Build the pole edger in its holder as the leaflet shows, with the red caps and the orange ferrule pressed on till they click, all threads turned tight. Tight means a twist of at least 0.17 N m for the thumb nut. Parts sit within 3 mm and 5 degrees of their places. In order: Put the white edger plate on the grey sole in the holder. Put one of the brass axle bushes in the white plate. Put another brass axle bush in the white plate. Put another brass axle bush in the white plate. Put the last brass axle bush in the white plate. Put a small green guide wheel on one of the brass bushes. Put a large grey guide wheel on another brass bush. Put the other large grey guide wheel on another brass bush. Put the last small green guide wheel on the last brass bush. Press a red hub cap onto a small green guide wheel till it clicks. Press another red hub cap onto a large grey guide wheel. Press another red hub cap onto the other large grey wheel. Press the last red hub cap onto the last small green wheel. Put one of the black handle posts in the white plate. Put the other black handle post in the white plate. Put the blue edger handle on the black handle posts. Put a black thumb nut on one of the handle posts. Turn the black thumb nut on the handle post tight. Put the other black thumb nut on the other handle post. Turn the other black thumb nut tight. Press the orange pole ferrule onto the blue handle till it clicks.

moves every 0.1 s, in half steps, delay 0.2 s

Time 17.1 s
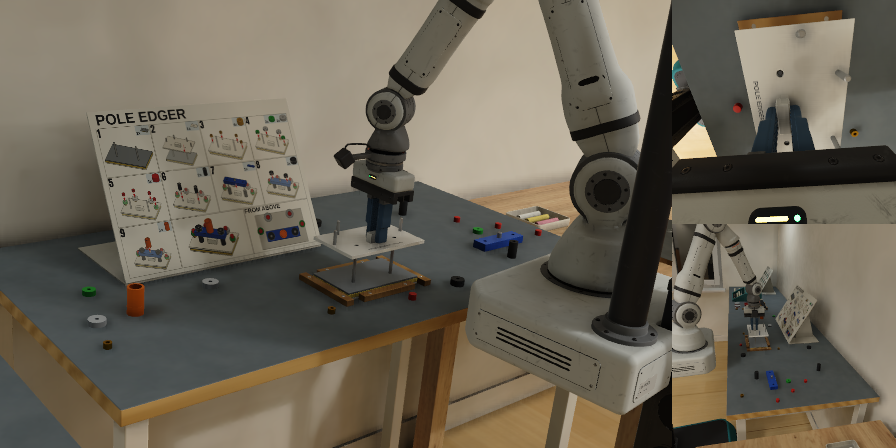C519 R530632617499600501436499577013e579496598

R500508500
R500508500
R500508500
R500506500
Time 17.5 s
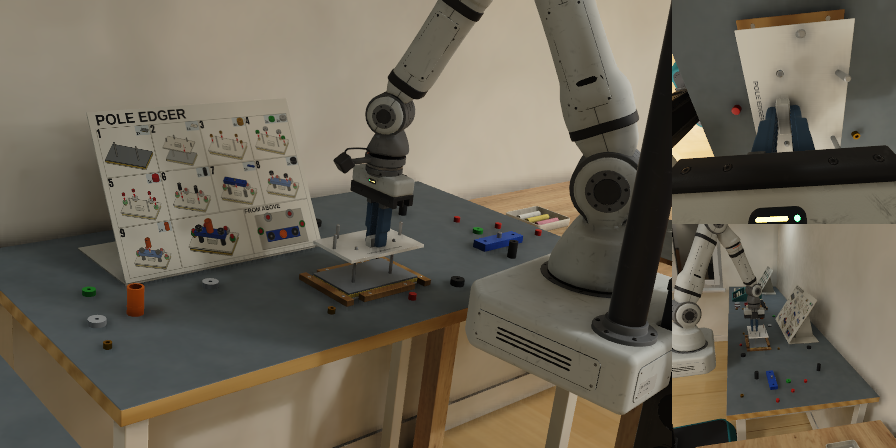C519 R530633617499600501436499577013e577497599

R500506500
R500506500
R500508500
R500510500
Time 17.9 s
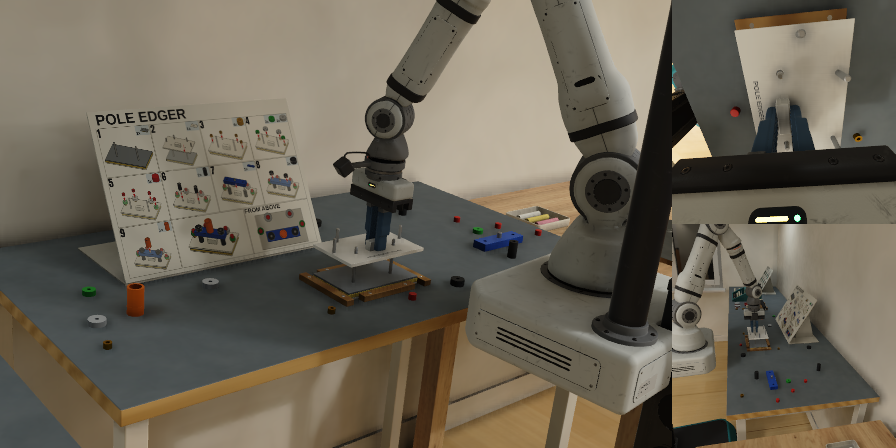C519 R530635617499600501436499577013e576498600

R500512500
R500512500
R500510500
R500510500
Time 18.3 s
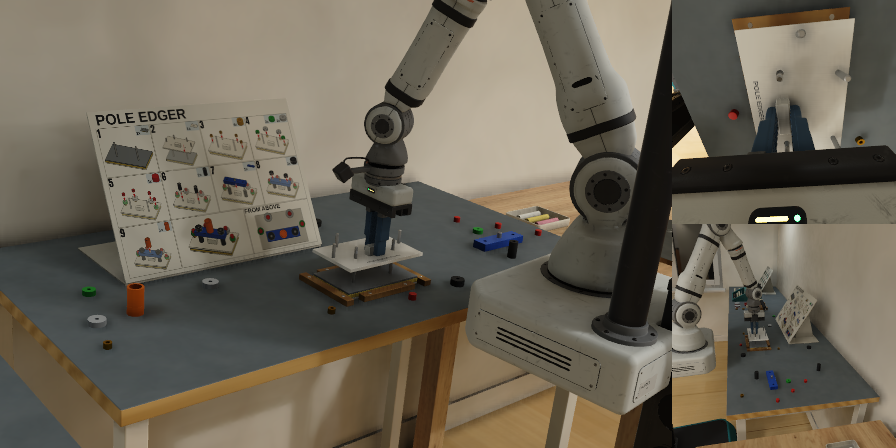C519 R530638617499600501436499577013e574499600

R500510500
R500510500
R500510500
R500510500
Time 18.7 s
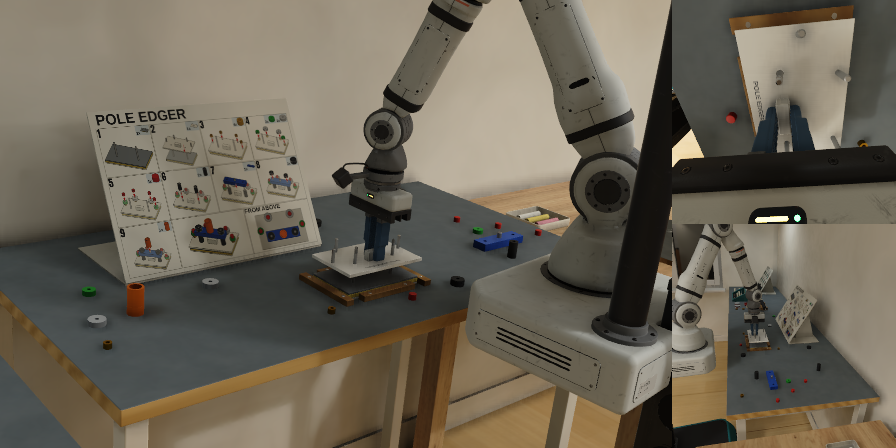C519 R530640617499600501436499577013e571500601

R500510500
R502510499
R502510499
R500510500
